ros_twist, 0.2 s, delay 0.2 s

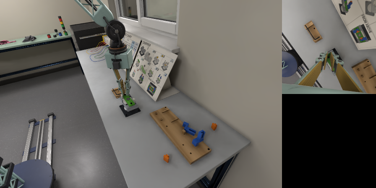R 883 -111 96, 0 0 -100, 77 -63 -1, 14. Base. Camera 696 -780 557, 32 75 -58, 89 -45 -8

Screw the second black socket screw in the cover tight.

twist: {linear: {x: -0.012, y: -0.001, z: 0.000}, angular: {x: -0.03, y: -0.01, z: 0.88}}
gripper: {position: 0.000}
cmd_vel: {linear: {x: 0.000, y: 0.000}, angular: {z: 0.00}}
